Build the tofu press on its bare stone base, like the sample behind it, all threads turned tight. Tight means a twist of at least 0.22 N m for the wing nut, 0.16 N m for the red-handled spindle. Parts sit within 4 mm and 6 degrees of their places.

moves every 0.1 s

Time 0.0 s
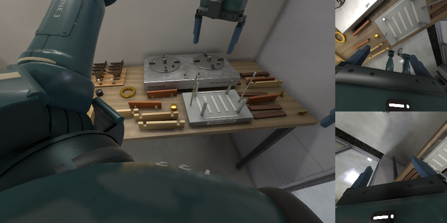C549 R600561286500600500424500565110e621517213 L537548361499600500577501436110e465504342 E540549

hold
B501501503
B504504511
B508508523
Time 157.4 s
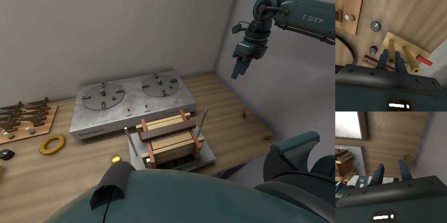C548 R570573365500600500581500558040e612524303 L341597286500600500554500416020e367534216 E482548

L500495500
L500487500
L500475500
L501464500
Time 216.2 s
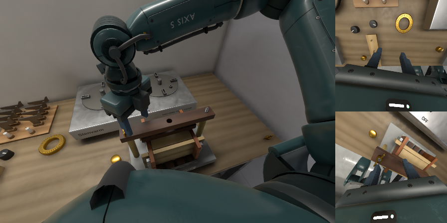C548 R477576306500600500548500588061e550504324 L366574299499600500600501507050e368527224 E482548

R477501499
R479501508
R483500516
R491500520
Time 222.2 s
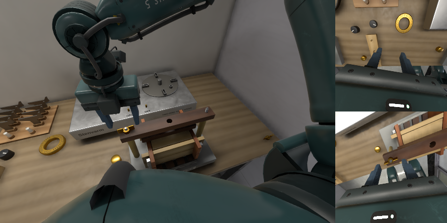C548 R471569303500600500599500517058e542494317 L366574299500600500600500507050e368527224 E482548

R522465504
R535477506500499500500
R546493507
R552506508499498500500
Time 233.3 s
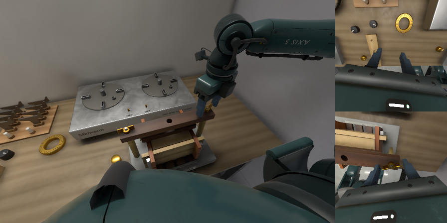C548 R532578323500600500579500561062e606524309 L366574299500600500600500507050e368527224 E482548

R500500500500466500500e500497499
R500500500500463500500
R500499500500479500500
hold
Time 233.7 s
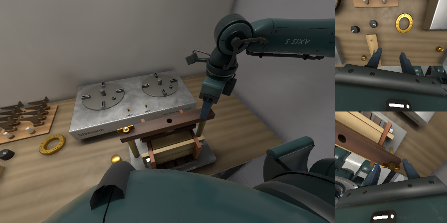C548 R532578323500600500549500587062e606524309 L366574299500600500600500507050e368527224 E482548

hold
hold
R488496497500500500500
R479493493
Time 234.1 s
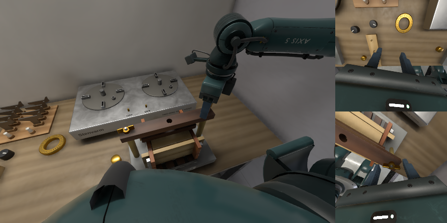C548 R530577323500600500548500588062e605523310 L366574299499600500600501507050e368527224 E482548

R491495491
R511498489
R518500485
R514500482
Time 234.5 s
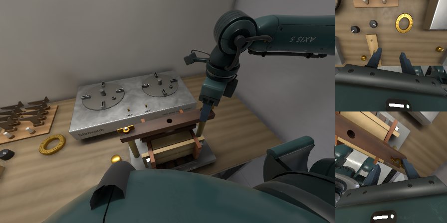C548 R531576318500600500548500588062e606523309 L366574299500600500600501507050e368527224 E482548

R505500481
R497500481
R488501485
R481500491
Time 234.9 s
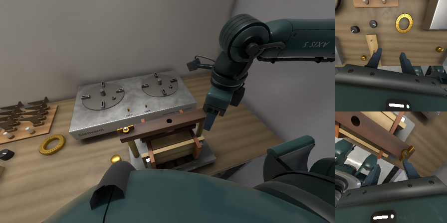C548 R530576311500600501548499588062e606523309 L366574299499600500600501507050e368527224 E482548

R477500500
R478500509
R484500516
R491500520e492497505
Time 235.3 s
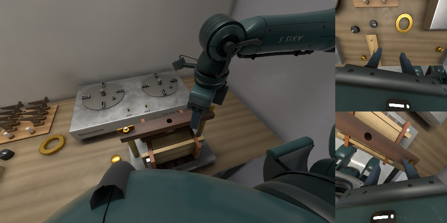C548 R522576313500600500548500588062e598520315 L366574299500600500600501507050e368527224 E482548

R501501519
R509500517
R517500511
R521501504
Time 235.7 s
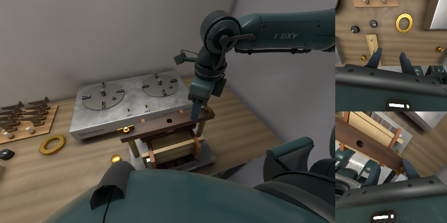C548 R525576320500600500548500588061e601521314 L367574299500600500600500507050e368527224 E482548

R522501494
R519500487
R513500481
R504500480
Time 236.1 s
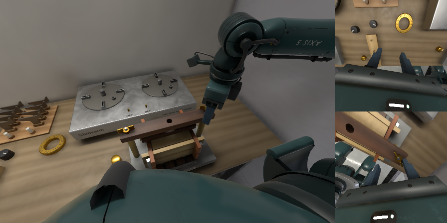C548 R532576316500600500548500588062e608524308 L366574299500600500600500507050e368527224 E482548

R494500482
R486500485
R480500492e480487514
R477500501e478489516
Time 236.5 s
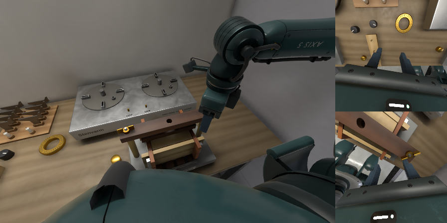C548 R528577310500600501548499588062e603521311 L366574299499600500600501507050e368527224 E482548

R480500511e480495514
R484500517e486497510
R493500520
R502500519
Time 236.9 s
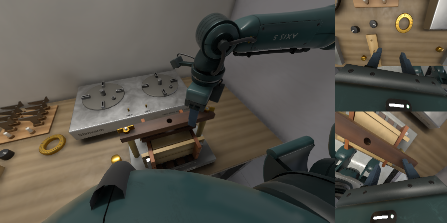C548 R522576316500600500548500588062e597519316 L367574299500600500600500507050e368527224 E482548

R511500515
R517501510
R521501502
R522500494
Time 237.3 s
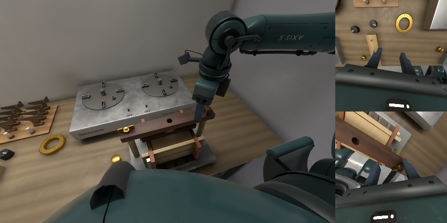C548 R528577320499600500548500588062e603522312 L367574299500600500600500507050e368527224 E482548

R518500486
R512500481
R502500480
R493500482
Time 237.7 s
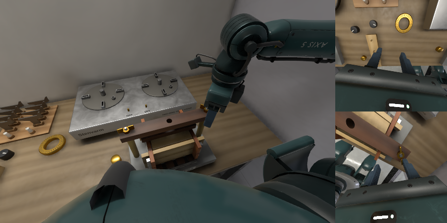C548 R532577313500600501548499588062e608524308 L366574299500600500600500507050e368527224 E482548

R485501487
R479500494
R478500503e478488515
R480500511e480492513
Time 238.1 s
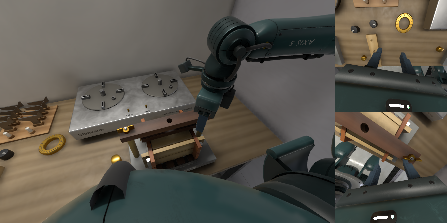C548 R525577311500600500548500588062e601520313 L366574299499600500600501507050e368527224 E482548

R486500517e487497509
R493500520
R504500519
R512500515
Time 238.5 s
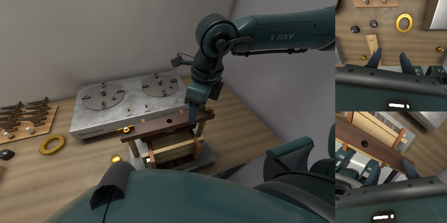C548 R522577318500600500548500588061e598520315 L366575299500600500600500507050e368527224 E482548

R518501509
R522501501
R522501492
R518500484
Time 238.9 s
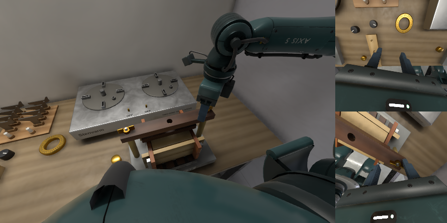C548 R530577319500600500548500588062e606523310 L367575299500600500600500507050e368527224 E482548

R510500480
R501500480
R491500484
R483500488
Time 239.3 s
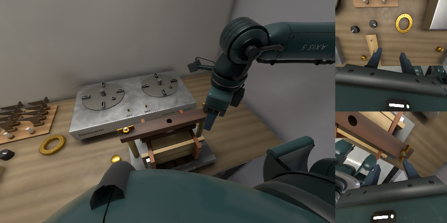C548 R531577311500600501548499588062e607524308 L366575299500600500600501507050e368527224 E482548

R478500495e478488516
R477500504
R481500513
R487500518
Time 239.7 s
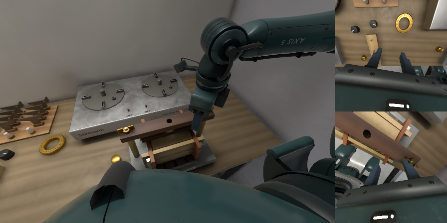C548 R523577312500600500548500588062e598520315 L366574299499600500600501507050e368527224 E482548

R496500520
R505500519
R513500514
R517500510
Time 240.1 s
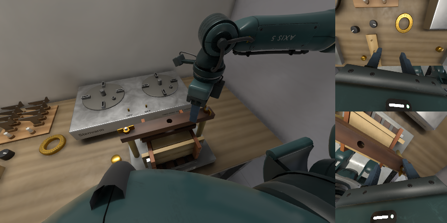C548 R524577320500600500548500588061e600521314 L367575299500600500600500507050e368527224 E482548

R511501510
R504501512
R508500507
R516500500
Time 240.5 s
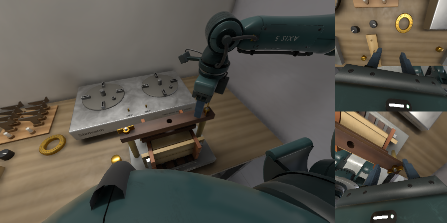C548 R528578323500600500548500588062e603523312 L367575299500600500600500507050e368527224 E482548

R514500497
hold
hold
hold
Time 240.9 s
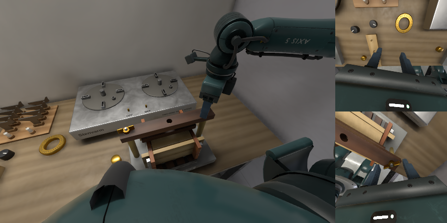C548 R531578323500600500548500588062e606524310 L366575299500600500600500507050e368527224 E482548

hold
hold
hold
R500501500500496500495
R500503500500493500500
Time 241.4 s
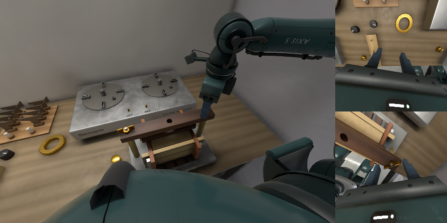C548 R531578323500600500546500589059e606525310 L366575299500600500600500507050e368527224 E482548

R501504501500493500500
R501503501500494500500
R501502500500496500500
hold
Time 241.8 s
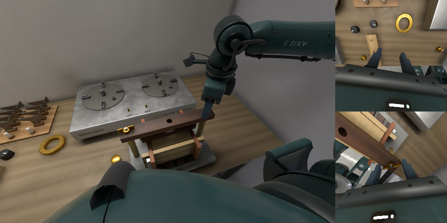C548 R532579323500600500538500592057e606525310 L366574299500600500600500507050e368527224 E482548

hold
R500500500499500500495
hold
R500500500500500500495
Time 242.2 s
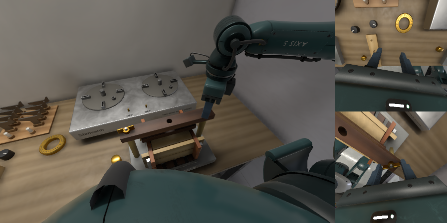C548 R532579323500600500538501593052e606525310 L366575299500600500600500507050e368527224 E482548

hold
R500500500500500500495
hold
R500500500500503500500
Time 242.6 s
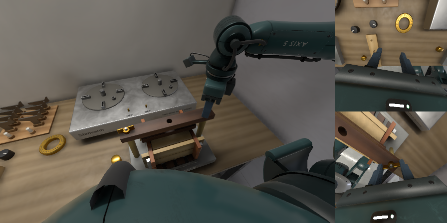C548 R532579323500600500538500593045e606525310 L366574299500600500600500507050e368527224 E482548

R500500500500521500500e499495499
R500500500500539500495
R500500500500540500500
R500500500500533500500
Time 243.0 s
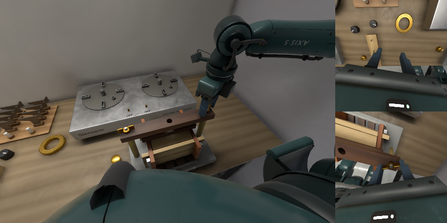C548 R532579323500600500573500569045e606524309 L366574299500600500600500507050e368527224 E482548

R500500500500530500500
R500500500500529500500
R500500500500529500500e500496499
R500500500500527500500
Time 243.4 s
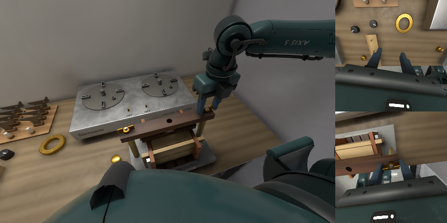C548 R532579323500600500594500533046e606523309 L366574299500600500600500507050e368527224 E482548

R499500500500518500500
hold
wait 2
R500500500500501500505
hold
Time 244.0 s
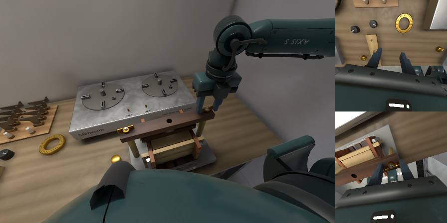C548 R532579323500600500598500518045e606523309 L366574299500600500600500507050e368527224 E482548

hold
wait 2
R500500499500500500513
hold
hold
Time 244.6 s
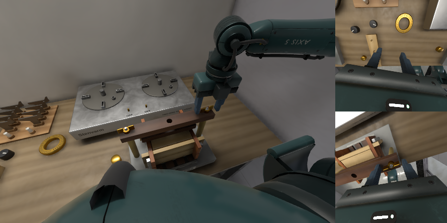C548 R532579323500600500598500518058e606523309 L366574299500600500600500507050e368527224 E482548

hold
R500497501 L500500499500499500540
R500492500 L499500497500497500540
R500483500 L498501493500494500540
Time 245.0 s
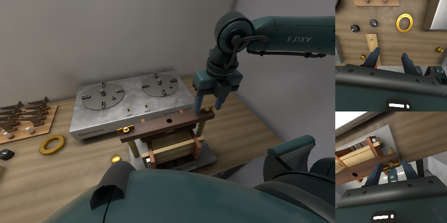C548 R532577323500600500598500518058e606523309 L366574298499600500600501510065e368528223 E482548

R500473501500501500500 L497502488500490500534
R504467505500504500500 L496503484500486500500
R510465512500509500500 L495503482500483500500
R519473520499513500500 L495503480500481500500
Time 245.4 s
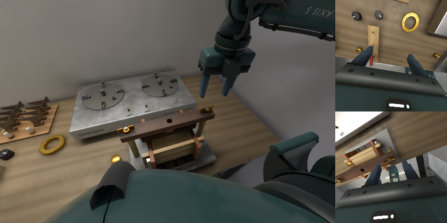C548 R535563327500600500600500509058e607519307 L364576291499600500595501531095e367530217 E482548

R526487528499516500500 L495503480500481500500
R531500534500517500500e511507490 L495503480500482500500
R533509536500517499500e511509491 L495503480500482499500
R533513537501517499500e509510493 L495504479500481499500
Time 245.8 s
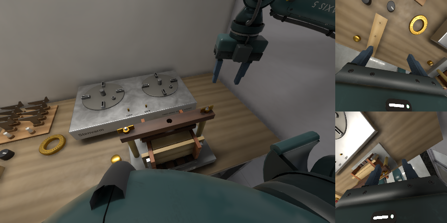C548 R548563341500600499599500484058e611522303 L362577282500600500583500556095e368533209 E482548

R533516536501517500500e506509495 L495504480500481500500
R533516536500517500500 L495503480500482500500
R533515536500517500500 L495503480500482500500
R530514534501516499500 L495503480499482500500
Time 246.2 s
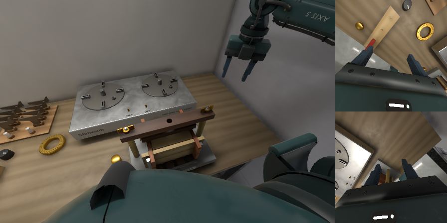C548 R562569356499600499592500460058e613526302 L360578274500600500565500576095e369537201 E482548

R526512530501514499500 L495503480499482500500
R520509524501510500500 L495503480500481500500
R514506516501507500500 L495504480500481500500
R507503508 L495504480500482500500
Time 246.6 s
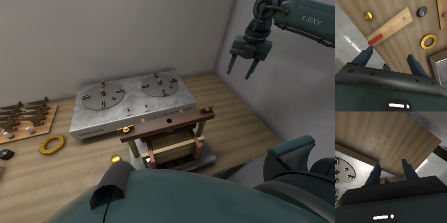C548 R569573365499600500585501447058e613527303 L358579265499600500541500591095e371541194 E482548

R502502503 L495505480500482500500
L495506480500482500500
R500500500 L495507481500482500500
L495509482500481500500e507512488
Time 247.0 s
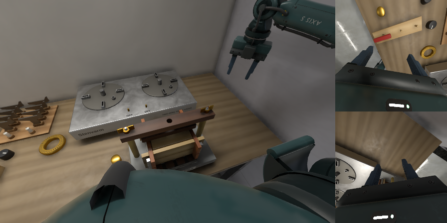C548 R570573366500600500585501447058e613527303 L356582257499600500515500599095e374544187 E482548

L496512484500481500500e507511488
L497514486500482500500
L497516486499482500500
L497517489500482500500
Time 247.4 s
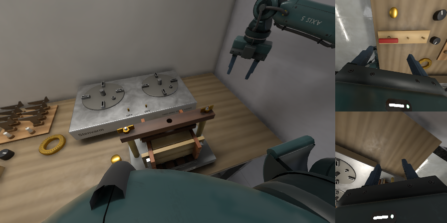C548 R570573365500600500585501448058e613527303 L354588251499600499488501599095e377548181 E482548

L497519492500482500500
L498522494500484500500
L499526495500489500500e504505495
L500525497500494500500
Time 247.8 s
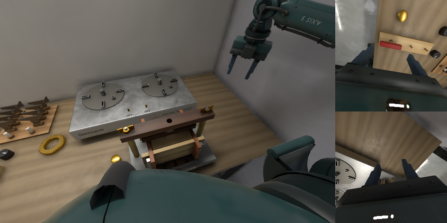C548 R570573365500600500585501448058e613527303 L354598248500600499468500595095e379549178 E482548

L500520499
L500513500
L499506500
hold
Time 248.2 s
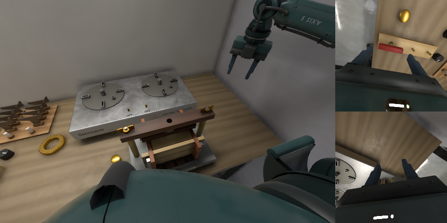C548 R570573365500600501585501448058e613527303 L354603248500600499467500594095e380549178 E482548

L500500500
hold
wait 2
L500506500
L501512500
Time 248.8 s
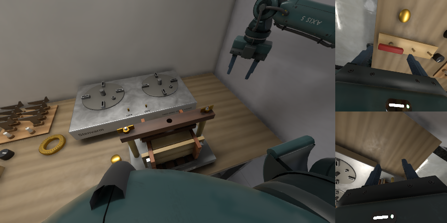C548 R570573365500600501585501448058e613527303 L354605248500600499467500594095e380549178 E482548

L501521500
L500527501
L500524500e499501502
L500516500e500503501
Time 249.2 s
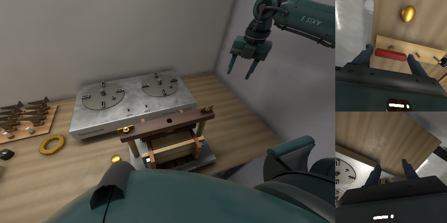C548 R570573365500600500585501448058e613527303 L354614248500600499467501594095e379549178 E482548

L500507500
L500503500
hold
L500500499500500500460
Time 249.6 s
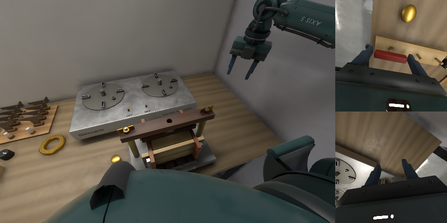C548 R570573365500600500585501448058e613527303 L354616248500600500467500594095e379549179 E482548

L500499500500500500460
L500500500500500500460
L500500500500500500460
L500500500500500500490
L500500500500500500490
L500500500500500500490
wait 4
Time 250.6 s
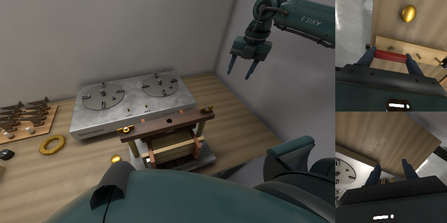C548 R570573365500600500585501448058e613527303 L354616248500600500467500594079e379549178 E482548

L500494500
L500486500
L500473501
L502461501500501500500
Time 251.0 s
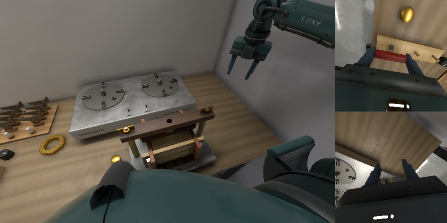C548 R570573365500600500585501448058e613527303 L354610248500600500467500594079e380549178 E482548

L508453504500505500500e499501502
L516451507500510499500e497501505
L527456512500513500500e494498510
L537465516500514500500
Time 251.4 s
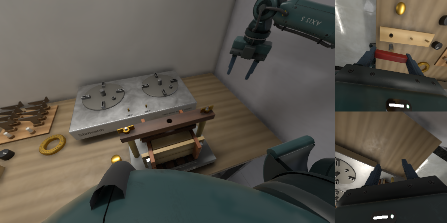C548 R570573365500600501585501448058e613527303 L360590251500600500479500598079e379549179 E482548

L545475520500514500500
L548481522500514499500
L549485522499514499500
L550485522500515500500
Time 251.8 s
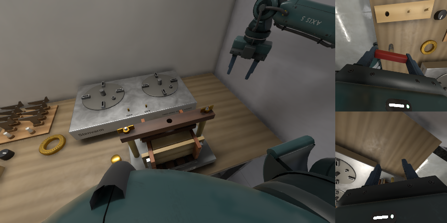C548 R570573365500600501585501448058e613527303 L380581260499600499500501600079e374544187 E482548

L550485522500515500500
L550485522500514499500
L550485522500514499500
L550484523500514499500e492472547
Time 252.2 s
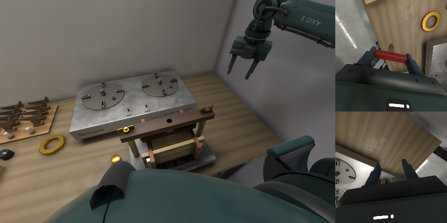C548 R570573365500600501585501448058e613527303 L401574268499600499521501598079e369535203 E482548

L551485523500514499500e497466551
L551485523501514499500
L550485522501514499500
L550484523500514499500
